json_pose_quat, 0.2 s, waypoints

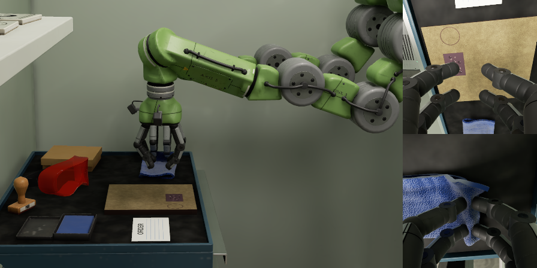R 652 -107 32, -1 1 -100, 3 -100 -1, 2, tips 18 -10 146, 18 9 146, -18 9 146, -18 -9 146. L 619 229 108, 0 -9 -100, 100 0 0, 24, tips 18 20 146, 18 -20 146, -18 -20 147, -18 20 147. Camera 483 1643 518, 3 -97 -24, -100 -4 2
{"right": {"position": [0.652, -0.107, 0.032], "rotation": [0.003, -1.000, -0.014, 0.004], "gripper": 0.002, "thumb": [0.018, -0.010, 0.146], "index": [0.018, 0.009, 0.146], "middle": [-0.018, 0.009, 0.146], "ring": [-0.018, -0.009, 0.146]}, "left": {"position": [0.619, 0.229, 0.108], "rotation": [0.032, 0.707, 0.706, -0.033], "gripper": 0.024, "thumb": [0.018, 0.020, 0.146], "index": [0.018, -0.020, 0.146], "middle": [-0.018, -0.020, 0.147], "ring": [-0.018, 0.020, 0.147]}}

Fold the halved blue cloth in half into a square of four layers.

{"right": {"position": [0.651, -0.092, 0.055], "rotation": [0.002, -1.000, -0.014, 0.004], "gripper": 0.000, "thumb": [0.018, 0.015, 0.132], "index": [0.018, -0.027, 0.123], "middle": [-0.018, -0.025, 0.124], "ring": [-0.018, 0.025, 0.124]}, "left": {"index": [0.018, -0.021, 0.147]}}
